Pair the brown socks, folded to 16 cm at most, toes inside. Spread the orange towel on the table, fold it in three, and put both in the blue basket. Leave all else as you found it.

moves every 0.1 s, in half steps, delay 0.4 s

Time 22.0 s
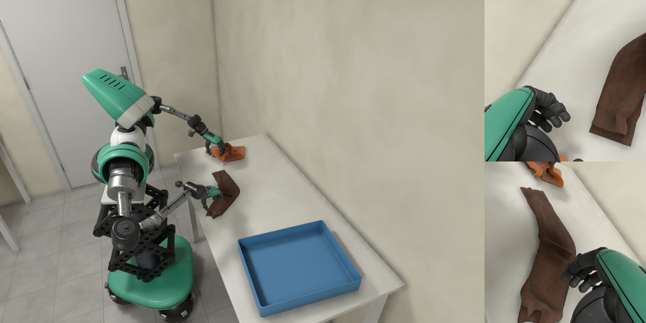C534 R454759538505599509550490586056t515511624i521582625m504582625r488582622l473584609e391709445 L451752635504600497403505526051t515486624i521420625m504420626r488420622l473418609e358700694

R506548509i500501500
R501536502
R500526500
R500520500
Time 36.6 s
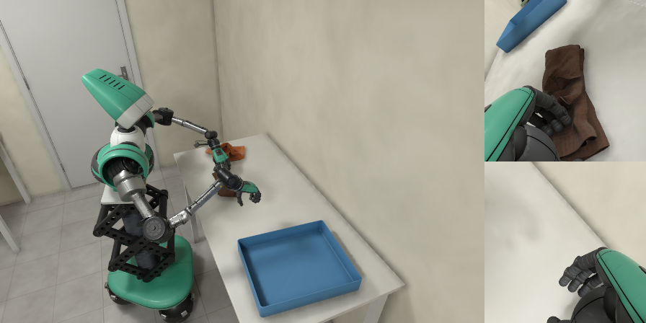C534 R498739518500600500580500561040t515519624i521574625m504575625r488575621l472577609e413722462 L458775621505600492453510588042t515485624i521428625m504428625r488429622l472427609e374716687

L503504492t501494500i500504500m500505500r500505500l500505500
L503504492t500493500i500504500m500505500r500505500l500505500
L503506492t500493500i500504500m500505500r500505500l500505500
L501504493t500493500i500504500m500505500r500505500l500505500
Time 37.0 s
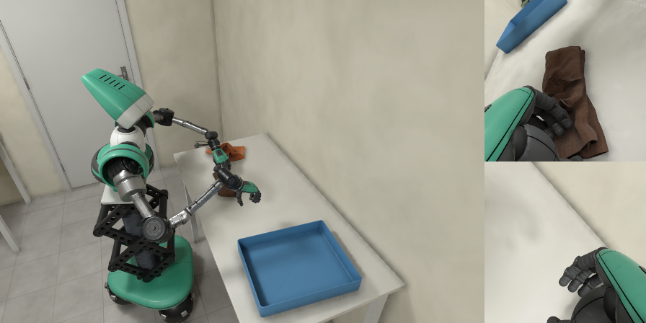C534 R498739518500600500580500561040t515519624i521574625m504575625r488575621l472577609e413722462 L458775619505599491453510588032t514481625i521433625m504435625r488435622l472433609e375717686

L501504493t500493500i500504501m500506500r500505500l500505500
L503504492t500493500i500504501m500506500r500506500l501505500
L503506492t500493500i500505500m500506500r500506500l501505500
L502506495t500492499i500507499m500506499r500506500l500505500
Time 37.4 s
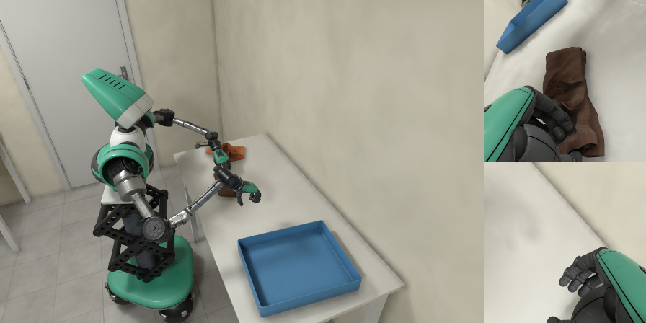C534 R498739518500600500580500561040t515519624i521574625m504575625r488575621l472577609e413722462 L459775618505599491453510588021t515476625i521438625m504441626r488441622l472440609e376717686

L502506495t500492499i500507499m500506499r500505500l500505500
L501504497t500492499
Lt500497499i500506499m500504500
Lt501488497m500503499
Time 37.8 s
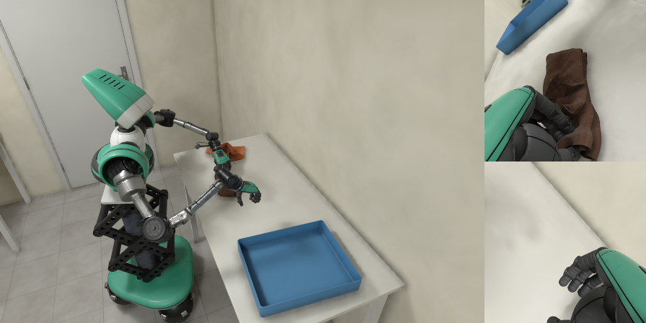C534 R498739518500600500580500561040t515519624i521574625m504575625r488575621l472577609e413722462 L460775617505599491453510588009t515469625i521444626m504447626r488448622l473446609e377718685

Lt503470489i499514494m501508496
Lt505456477i498522489m502512493
Lt507452472i497525486m502514492
hold
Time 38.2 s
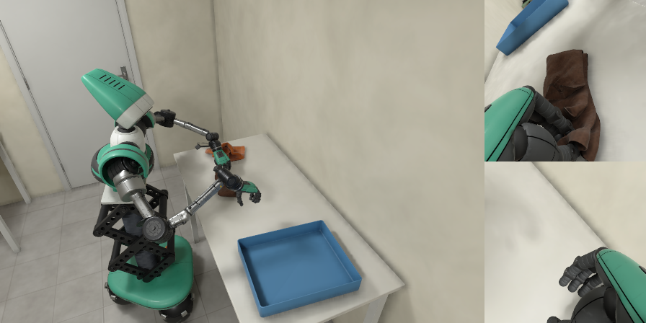C534 R498739518500600500580500561040t515519624i521574625m504575625r488575621l472577609e413722462 L460775616506599491453511588003t515467626i521448626m504451626r488453622l472451609e377718685

Lt507453472i497526486
Lm503515492
hold
L499496498
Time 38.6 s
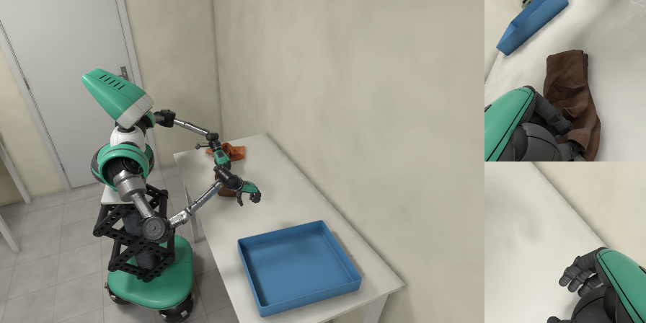C534 R498739518500600500580500561040t515519624i521574625m504575625r488575621l472577609e413722462 L460775616506599491453511588000t515465625i521449626m502451626r488453622l472451609e377718685

L500492496501500502500
L504480490503502503500
L507460480506502504500
L509442470510504504500
L514432460513506505500
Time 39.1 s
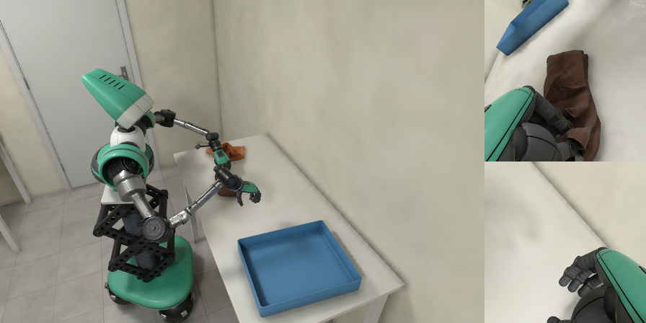C534 R498739518500600500580500561040t515519624i521574625m504575625r488575621l472577609e413722462 L460774616505599491453511588000t515464625i522449626m503450627r488453622l472451609e377718685

L519432447516508507500
L524438436521508509500
L525452429523510510500
L528464421525512509500
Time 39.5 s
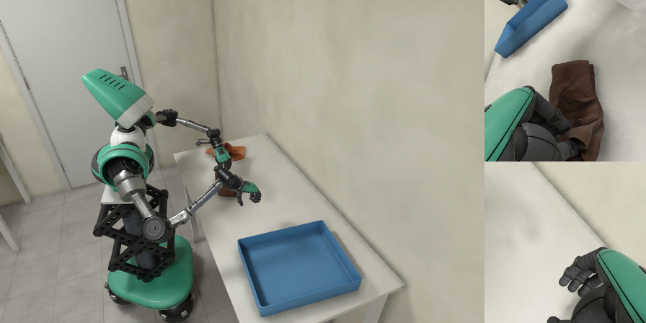C534 R498739518500600500580500561040t515519624i521574625m504575625r488575621l472577609e413722462 L461766612503600496455505589000t515464625i522449626m503451627r488453622l472451609e382717684

L529482417526512511500
L529500417528512510500e587476406
L528522421526512511500e573480403
L524538427523510510500
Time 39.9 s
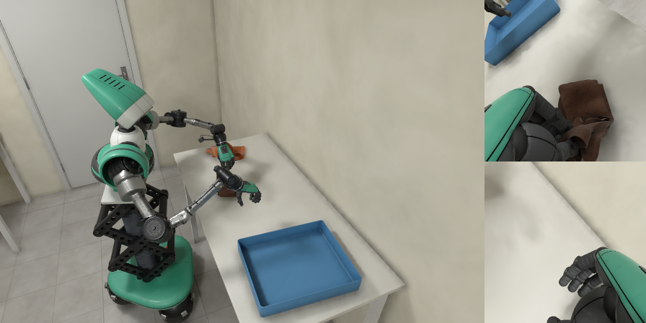C534 R498739518500600500580500561040t515519624i521574625m504575625r488575621l472577609e413722462 L466755600497599510461489591000t515464625i522449626m503451627r488453622l472451609e397714675

L522550437521508509500
L518552449517508506500
L514546464512506504500
L506536478507504501500
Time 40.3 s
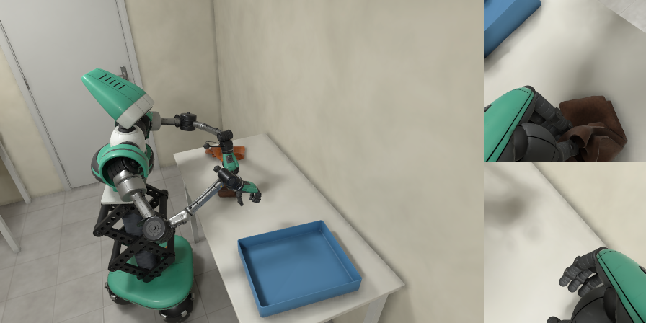C534 R498739518500600500580500561040t515519624i521574625m504575625r488575621l472577609e413722462 L472756584491595529470469590000t515464625i522449626m503451626r488453622l472451609e414710657

L502522488
L500510496
hold
hold
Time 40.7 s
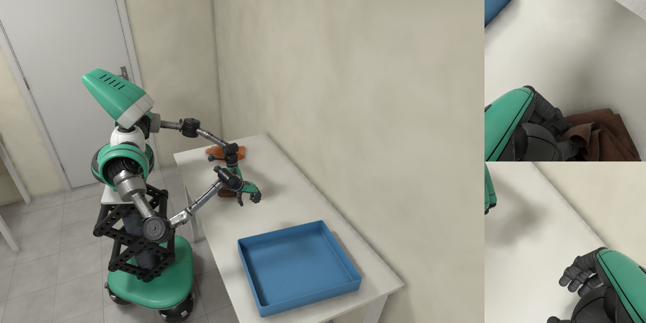C534 R498739518500600500580500561040t515519624i521574625m504575625r488575621l472577609e413722462 L475766575488591540476458588000t515464625i522449626m503451626r488453622l472451609e421711640

hold
hold
hold
Lt505457476i497523488m502512492r500499500l499499500
Lt502477490i499506496m501498497r499489501l499494501
